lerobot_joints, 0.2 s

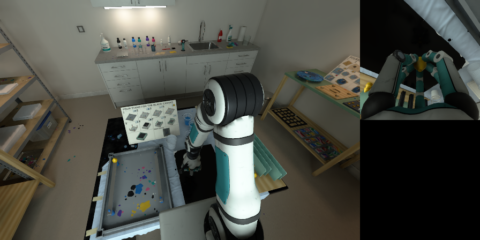R joints -2 23 140 -2 18 20, 393 12 116, 0 -1 -100, 96 -28 0, 22, tips 0 -19 146, 19 -6 146, 11 16 146, -12 15 147, -18 -6 146. Torso joints 724. Base. Camera 22 168 914, 70 -16 -70, -23 -97 0
{"j1.pos": -2.3, "j2.pos": 22.8, "j3.pos": 139.5, "j4.pos": -1.8, "j5.pos": 17.7, "j6.pos": 20.4, "grip.pos": 14, "thumb_x.pos": 0.0, "thumb_y.pos": -18.9, "thumb_z.pos": 145.7, "index_x.pos": 19.0, "index_y.pos": -6.1, "index_z.pos": 146.2, "middle_x.pos": 11.0, "middle_y.pos": 15.7, "middle_z.pos": 145.9, "ring_x.pos": -12.0, "ring_y.pos": 15.4, "ring_z.pos": 146.5, "little_x.pos": -18.3, "little_y.pos": -5.9, "little_z.pos": 146.0, "t1.pos": 724.4, "forward.pos": 0.0, "left.pos": 0.0, "turn_left.pos": 0.0}

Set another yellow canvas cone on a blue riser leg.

{"j1.pos": -11.4, "j2.pos": 22.9, "j3.pos": 139.1, "j4.pos": 0.0, "j5.pos": 17.9, "j6.pos": 27.7, "grip.pos": 5, "thumb_x.pos": 0.0, "thumb_y.pos": -5.4, "thumb_z.pos": 138.3, "index_x.pos": -0.3, "index_y.pos": 2.4, "index_z.pos": 134.2, "middle_x.pos": -0.9, "middle_y.pos": -0.6, "middle_z.pos": 134.1, "ring_x.pos": 3.0, "ring_y.pos": -1.6, "ring_z.pos": 133.5, "little_x.pos": 1.6, "little_y.pos": -1.6, "little_z.pos": 134.0, "t1.pos": 724.4, "forward.pos": 0.0, "left.pos": 0.0, "turn_left.pos": 0.0}
